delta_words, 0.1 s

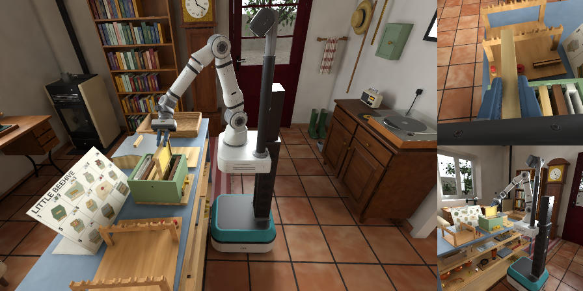R -284 507 796, -5 57 -82, -100 0 7, 19. Base. Camera 1647, -2 55 84, 100 4 0

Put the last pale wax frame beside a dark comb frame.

R left 2 down 14 away 27 tipaway 0 close 19 B500500500
